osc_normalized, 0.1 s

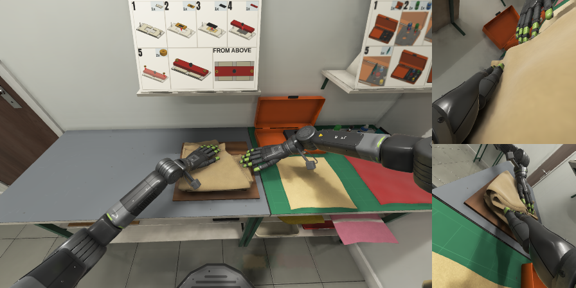R 519 -214 19, 8 11 -99, 0 99 11, 29, tips 55 104 74, 26 143 98, 5 153 102, -18 145 98, -40 123 85. L 542 45 -5, 29 -22 -93, -72 59 -37, 30, tips 55 -104 74, 27 -144 97, 4 -154 102, -18 -145 98, -40 -123 85. Base. Head 0 41. Camera 102 -1 582, 71 0 -70, 0 -100 0

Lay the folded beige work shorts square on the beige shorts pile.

[0.014, 0.002, -0.001, 0.000, 0.000, 0.000, 0.70, 0.000, 0.000, 0.000, 0.000, 0.000, 0.000, 0.000, 0.000, 0.000, 0.000, 0.000, 0.000, 0.000, 0.000, 0.000, 0.000, 0.000, 0.000, 0.000, 0.000, 0.000, 0.70, 0.000, 0.000, 0.000, 0.000, 0.000, 0.000, -0.004, 0.005, 0.007, 0.000, 0.000, 0.000, 0.000, 0.000, 0.000, 0.000, 0.000, 0.000, 0.000, 0.000]
